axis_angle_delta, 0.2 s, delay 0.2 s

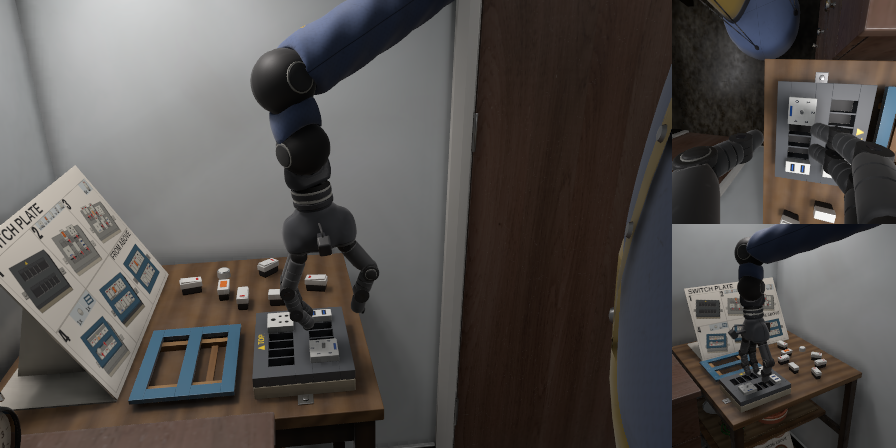R 557 -317 109, -11 -8 -99, 84 52 -14, 61, tips 0 -38 177, 15 45 180, -15 45 180. Base. Camera 194 372 567, 42 -82 -38, -89 -45 -3

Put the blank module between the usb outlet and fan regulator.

position: 7.7 -5.6 -0.6; rotation: 0.40 -0.75 -0.53 3.6; gripper: 5.3; thumb: 0.0 0.0 0.0; index: 0.0 -0.8 -0.2; middle: 0.0 -0.8 -0.2
base: 0.0 0.0 0.0
